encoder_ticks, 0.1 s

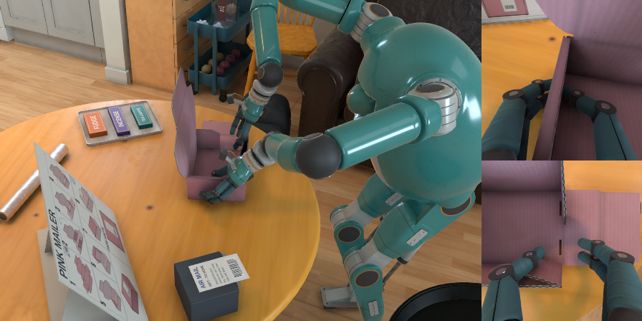R joints 126 51 -112 120 -114 62 19, 483 -95 51, 37 -4 -93, -8 -100 1, 50, tips 0 -34 145, 12 33 146, -12 33 146. L joints 103 53 -103 114 -159 70 23, 585 119 23, 76 0 -64, 0 -100 0, 4, tips 0 7 142, 12 -14 144, -12 -14 146. Torso joints 403. Base. Camera 640 1226 970, -10 -79 -60, -99 10 4
3477,2624,775,3418,755,2749,2270,50,0,-34,145,12,33,146,-12,33,146,3223,2647,873,3347,235,2844,2305,4,0,7,142,12,-14,144,-12,-14,146,403,0,0,2048

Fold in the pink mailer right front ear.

3476,2615,778,3419,757,2754,2277,51,0,-35,145,12,33,146,-12,33,146,3193,2637,864,3328,185,2836,2332,0,0,-3,138,12,-8,143,-12,1,141,402,0,0,2048
